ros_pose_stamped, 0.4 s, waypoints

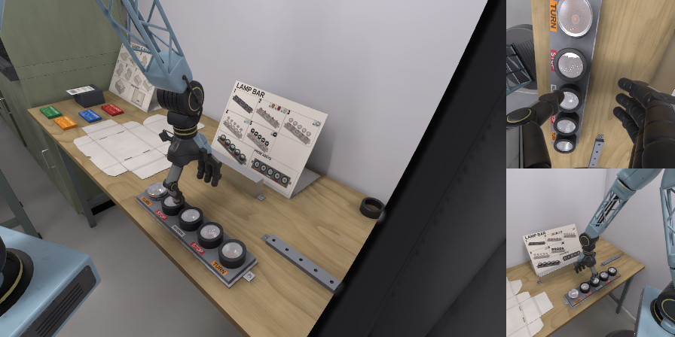R 521 -131 955, 3 -1 -100, 94 -33 3, 94, tips 0 -60 176, 30 56 178, 0 57 178, -30 56 178. Camera -55 -470 1487, 79 22 -58, 30 -95 4
pose: {position: {x: 0.5212, y: -0.1311, z: 0.9550}, orientation: {x: 0.817, y: 0.577, z: 0.008, w: 0.012}}
gripper: {position: 0.0935}
thumb: {thumb_x: 0.0000, thumb_y: -0.0598, thumb_z: 0.1755}
index: {index_x: 0.0303, index_y: 0.0559, index_z: 0.1783}
middle: {middle_x: 0.0000, middle_y: 0.0570, middle_z: 0.1780}
ring: {ring_x: -0.0303, ring_y: 0.0565, ring_z: 0.1778}

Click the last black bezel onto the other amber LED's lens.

pose: {position: {x: 0.5759, y: -0.2772, z: 0.9541}, orientation: {x: 0.705, y: 0.709, z: 0.005, w: 0.025}}
gripper: {position: 0.0931}
thumb: {thumb_x: 0.0000, thumb_y: -0.0592, thumb_z: 0.1756}
index: {index_x: 0.0303, index_y: 0.0560, index_z: 0.1782}
middle: {middle_x: 0.0000, middle_y: 0.0567, middle_z: 0.1780}
ring: {ring_x: -0.0303, ring_y: 0.0572, ring_z: 0.1778}
